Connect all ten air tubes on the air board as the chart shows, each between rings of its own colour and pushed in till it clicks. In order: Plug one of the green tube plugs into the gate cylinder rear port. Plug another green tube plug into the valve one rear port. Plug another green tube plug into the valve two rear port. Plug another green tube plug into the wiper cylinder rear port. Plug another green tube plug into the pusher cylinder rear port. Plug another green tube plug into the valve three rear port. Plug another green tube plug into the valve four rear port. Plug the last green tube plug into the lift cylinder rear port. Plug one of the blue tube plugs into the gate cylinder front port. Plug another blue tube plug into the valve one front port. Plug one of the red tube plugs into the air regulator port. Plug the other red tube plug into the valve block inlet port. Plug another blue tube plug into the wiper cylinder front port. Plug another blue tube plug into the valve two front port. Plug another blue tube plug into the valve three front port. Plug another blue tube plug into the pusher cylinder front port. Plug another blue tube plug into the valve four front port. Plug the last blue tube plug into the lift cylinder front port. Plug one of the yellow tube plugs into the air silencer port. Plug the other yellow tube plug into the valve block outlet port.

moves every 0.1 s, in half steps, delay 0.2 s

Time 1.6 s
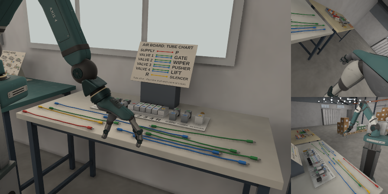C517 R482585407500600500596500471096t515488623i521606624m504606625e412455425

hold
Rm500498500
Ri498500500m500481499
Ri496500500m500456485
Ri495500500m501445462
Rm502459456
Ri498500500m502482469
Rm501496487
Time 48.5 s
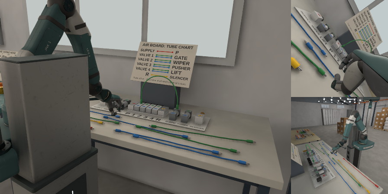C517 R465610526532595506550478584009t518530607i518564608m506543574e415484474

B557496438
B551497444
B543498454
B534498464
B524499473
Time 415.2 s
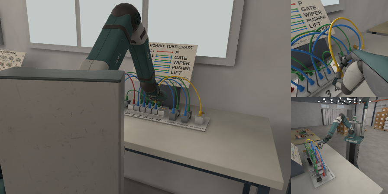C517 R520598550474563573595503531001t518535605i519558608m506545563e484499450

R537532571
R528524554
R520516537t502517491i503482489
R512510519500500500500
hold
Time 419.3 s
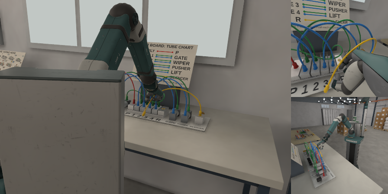C517 R503594539465585538585512551009t518530607i518565608m506543574e475488440

R414452418480488506500
R427462428483490506500
R444474445486492503500
R468486471
hold
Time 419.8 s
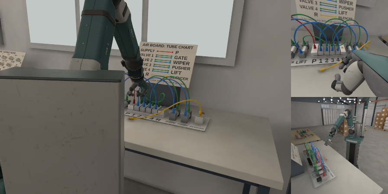C517 R485584519458588523580523555009t517530606i518565608m506544574e465477421

R496500500497500501500
hold
hold
R499512513500492496500t500497500i499502500
R498526527501482491500
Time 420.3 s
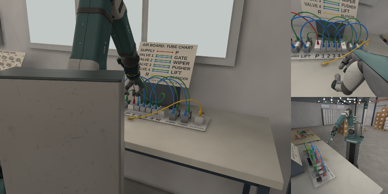C517 R482583517457588520579525555009t517530606i518565608m506544574e465476420

R498538538499476486500
R499544544500470484500i500501500
R498546546501468482500
R497546547502468480500
R497546547502468480500
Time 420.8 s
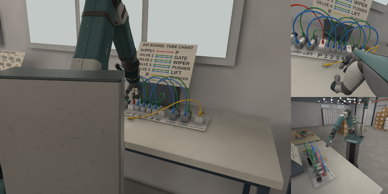C517 R482592525465593512569517571013t518527606i517567608m506544574e467482433

R498548546501470482500
R498548546500470481500
R497548547501470479500
R497548547502470480500
R498552546502470480500
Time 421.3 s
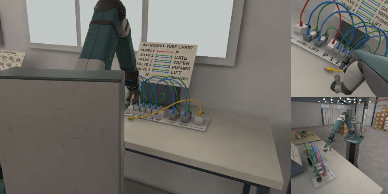C517 R482605538480598503547507588013t518527606i517567608m506544574e469492448

R499562537503476483500
R499570525502484489500
R498562511501492494500
R499546502
R500528493501498498500
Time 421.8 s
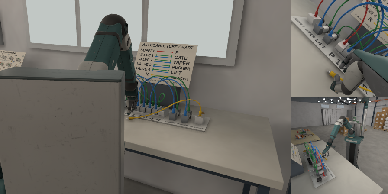C517 R482621547494600501527501596013t518527606i517567608m506544574e470505460

R500518484
R499508474499496497500
R500502465499492495500
R501500456498490492500
R502502450498490492500
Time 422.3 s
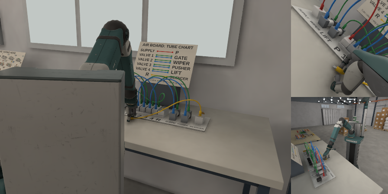C517 R482627542497600501523500597013t518527606i517567608m506544574e471505460

R503500448498490492500
R506500448497490489500
R509500447497488489500
R509502447497488489500
R510502448497488489500
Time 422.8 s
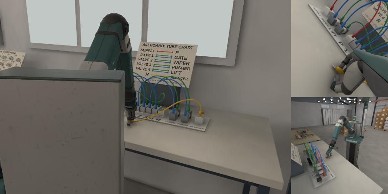C517 R483628529505600500514500599013t518527606i517567608m506544574e471499455

R512500449498488487500
R515500448498488487500
R516500447499488486500
R518500448499488486500
R518500450499488486500
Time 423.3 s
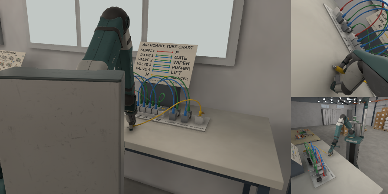C517 R487628515517599500503500600013t518527606i517567608m506544574e472495450

R520500451500488484500
R523500451500488484500
R524500452501488482500
R524496456500490484500
R515482474499494490500
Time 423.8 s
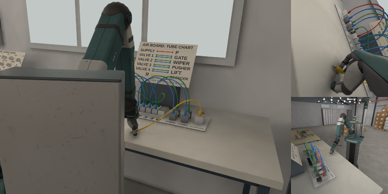C517 R492627502531595503491499600013t518527606i517567608m506544574e475492446

R506466494
R498454508497498501500
R491446515492500505500
R481436524485500510500
R474430531481500512500
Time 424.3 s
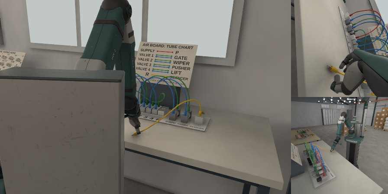C517 R494618499536593503487502599013t518527606i517567608m506544574e472485437

R474434531481500512500
R477444526484502511500
R486466515
R494488506496500502500
hold
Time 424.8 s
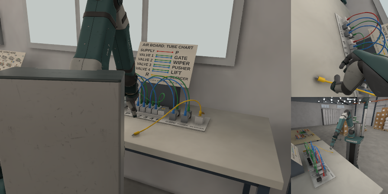C517 R488603505527596489487515598013t518527606i517567608m506544574e467480428

hold
hold
hold
R514492497496514507500t500502500i500498499
R530484492492530514500t500506498i501494497m500500498
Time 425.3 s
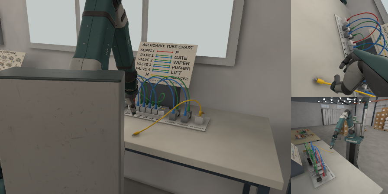C517 R488602505527596489486516598013t518527606i517567608m506544574e467480428

R542472488490544520500t500502499i500497499m500500499
R550466483486552524500t500506498i501494498m500500498
R555460479486556524500t500500501i500499500m500500501
R556458477486558524500t501504499i501495499m500500498
R555454475485560521500t500497501i499503502m500500502
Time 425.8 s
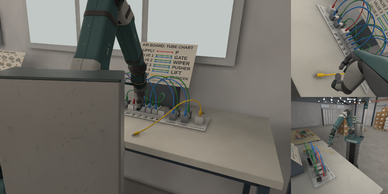C517 R498595501500596473523526594004t518533605i518561606m506544573e470479425

R555454475485560521500t500497501
R555454475486558520500
R553454474484558519500
R553454474484560519500
R552454475482560517500
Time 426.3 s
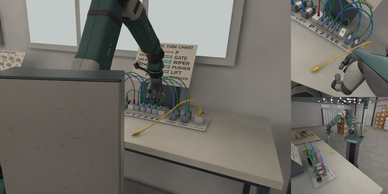C517 R510582494465589470561546564008t518530606i518564608m506543575e474479422

R552454475484560516500
R553454474482560515500
R551454473482558515500
R549456473481558512500
R540462475484550511500
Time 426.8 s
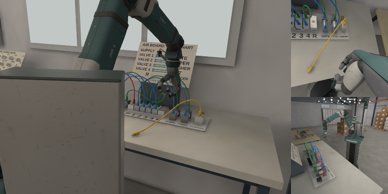C517 R524567487437577487577564509009t518530606i518564608m506544575e481480422

R528470480486536508500
R513482489492520505500
R504494498
hold
hold
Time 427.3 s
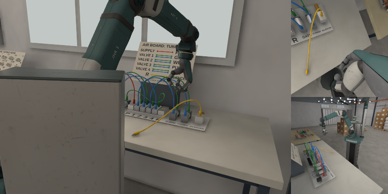C517 R530562484432573497573567486009t518530606i518564608m506544575e484482423

hold
B501500501
B506500509
B516500524
R498502503 B527501544
R496502507 B536502563
B543504574
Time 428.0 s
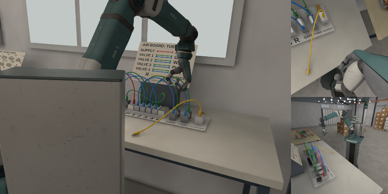C517 R527562490432573495573567488009t518530606i518564608m506544575e482482430

R496500502 B547504579
B547505577
B544505572
B539504562
B531503547
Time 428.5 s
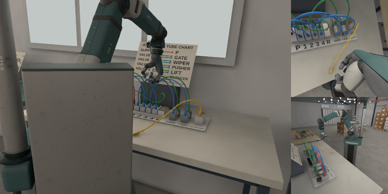C517 R494562528436573478574567507009t518530606i518564608m506544575e466482459

B520503531
R505498496 B508502514
R508498495 B495502506
B482502513
B470501526
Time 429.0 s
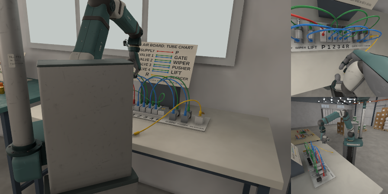C517 R474562542439573470572567516009t518530606i518564608m506544575e458482468

R498498496 B459501539
B449500548
B442499555
B438498560
B437498561
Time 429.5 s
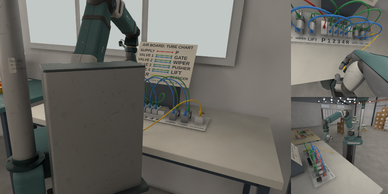C517 R469562526443573463570567525009t518530606i518564608m506544575e462482448

R500500500 B438497561
B442497557
B449498550
B458498541
B469499532
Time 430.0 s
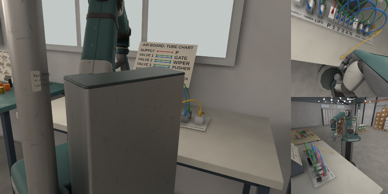C517 R462562496452573452563567540009t518530606i518564608m506544575e471482421

B481499520
R501502503
hold
hold
hold
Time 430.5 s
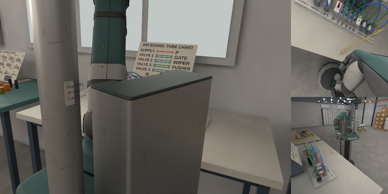C517 R460562488456573448560567544009t518530606i518564608m506544575e474482414

hold
hold
hold
hold
R510518506492516498500
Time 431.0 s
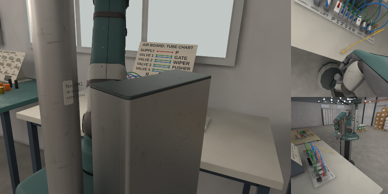C517 R461562488456573448560567543009t518530606i518564608m506544575e474482414

R520538514485534493500
R530558520480548490500
R537570520476558486500
R540574519475562483500
R540574519475562480500
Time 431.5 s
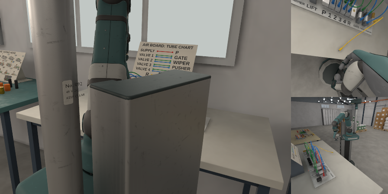C517 R466571492446570454572567516009t518530606i518564608m506544575e476488425

R541572518473560479500
R541568518472558476500
R543566519472558474500
R543562519470556473500
R544560520469554470500
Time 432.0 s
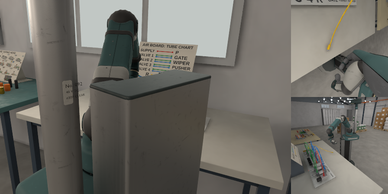C517 R479593498438573471575544451009t518530606i518564608m506544575e482505442

R544562517470552468500
R540572510470546468500
R533580503474540470500
R519572500482526480500
R505554499490512489500
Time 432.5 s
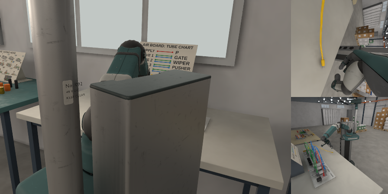C517 R490609502447582476553509416009t518530606i518564608m506544575e488531455

R498528499
hold
R500500500
hold
R499502497
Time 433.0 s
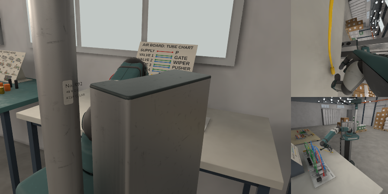C517 R491619501452584475546500411009t518530606i518564608m506544575e488539457

R499516490
R499530483499498502500
R499534486
R500532493
R499520497
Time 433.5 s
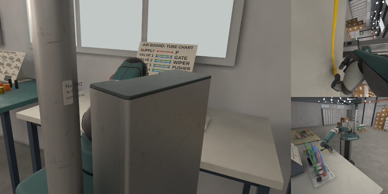C517 R491625499451583474547500411009t518530606i518564608m506544575e488539457

hold
hold
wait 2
Rt500505500i501495500
R501500498500500500500
Ri501495500
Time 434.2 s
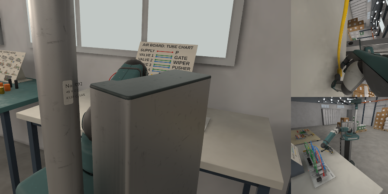C517 R491627498451583474547500412005t518532606i518562608m506544575e488540458

Rt500501500
Rt501504497i501494496m500500498
Rt501511494i502488493m500500497
Rt502516490i503484489m500500497
Ri503485490m500500497
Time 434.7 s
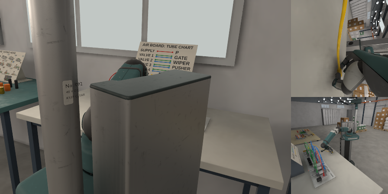C517 R491627498451583474547500411002t518534606i518559607m506544572e489540457

Rt501513493i502486492m500500497
Rt500509496i501490495m500500497
Rt500506497i500492496m500500497
Rt501507497i498492496m500500497
Rt502506497i501492496m500500497
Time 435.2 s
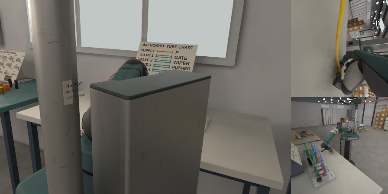C517 R491627498451583474547500411001t517535605i519558607m507544568e489540457

Rm500500497
R500492500m500500497
R500480500
R501468503504498500500
R505458508514496504500t500507497m500501499
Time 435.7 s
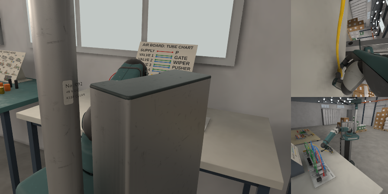C517 R491625498451583474547500411001t518534605i519558608m507544564e489539457

R509456512522492506500
R511462516528490508500
R512468519533488508500
R512470519535486507500i501491495
R514472520536486506500t501509496i502490494
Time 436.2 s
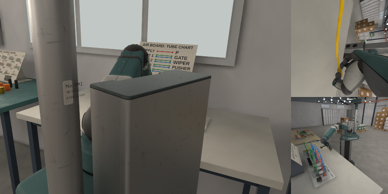C517 R494614503447584490554524419002t518534605i519558608m507545563e489523452

R515472521537484504500t501511495i502488493
R514472523540482503500t502513494i503486492
R515470525542480500500t502515492i503485490
R517470526546478497500t502517491i504484489
R518470527547476496500
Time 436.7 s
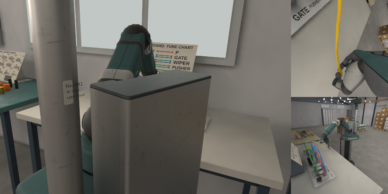C517 R498607509445583510564550441001t518535606i518558608m507545563e490506442

R521470531549474492500t502516491
R523472535551472489500
R525476536551472484500
R527478540551472482500
R529482541549472476500
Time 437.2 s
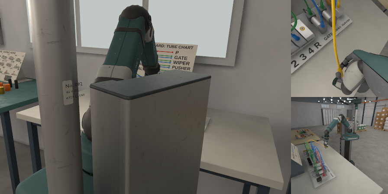C517 R504600519446578533579560486001t518535605i518558608m507545563e490494430

R530488544549474473500
R532494547548476471500
R535500551547478468500
R538506558547480465500
R542512570546482462500
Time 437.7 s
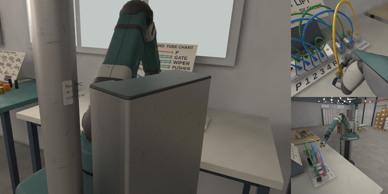C517 R512596533455571554589534529001t518535605i518557607m507545563e492493429

R544520582538486467500
R543532591522492478500
R541538588511498490500
R540536578
R536528564503502499500
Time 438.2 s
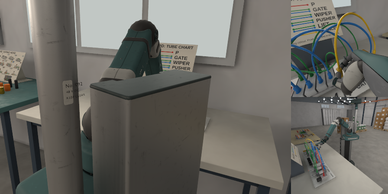C517 R523602555464564568589502545001t518535605i518557607m507545563e497510443

R532522545502504501500
R522514525t502517491i504483490
R510508511t501516492i503484491
Rt501513494i503486493
hold
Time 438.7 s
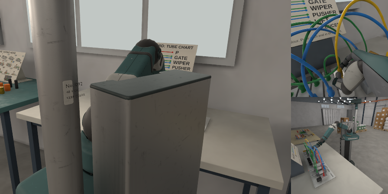C517 R529607566466564569590502543001t518535605i519557608m507545563e500522448

Rt501509496i502490495m500501499
Rt501508496i502491495
hold
R495500501
hold
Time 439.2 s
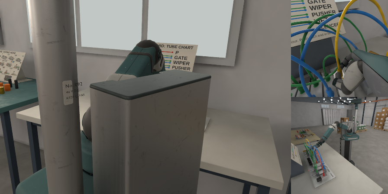C517 R530607566466564569590502543002t518534606i519557608m507546562e501522448

hold
R496502502
hold
hold
hold
hold
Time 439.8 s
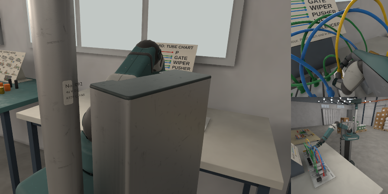C517 R529607566466564569590502543002t518534606i519557608m507546562e500522449

R500508504
R503514507
R501518505
R499518502t501511495i502489494m500499501
R497514501501496494500t501510496
R496510502502494489500t500509496i501491495
